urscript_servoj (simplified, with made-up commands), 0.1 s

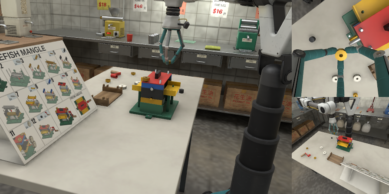R joints 95 82 -99 128 -93 86 -127, 328 -307 175, 0 0 -100, 99 -12 0, 21, tips 0 -15 199, 15 9 199, -16 10 199. Torso joints 457. Base. Camera 823 756 413, -33 -88 -34, -94 33 6
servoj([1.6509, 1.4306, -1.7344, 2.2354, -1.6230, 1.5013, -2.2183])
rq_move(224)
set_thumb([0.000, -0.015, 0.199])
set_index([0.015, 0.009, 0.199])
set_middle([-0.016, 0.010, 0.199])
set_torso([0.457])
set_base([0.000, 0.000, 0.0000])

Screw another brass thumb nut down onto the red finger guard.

servoj([1.6353, 1.2705, -1.7001, 2.2123, -1.6050, 1.5092, -2.6410])
rq_move(245)
set_thumb([0.000, 0.005, 0.191])
set_index([-0.011, -0.007, 0.188])
set_middle([0.010, -0.006, 0.187])
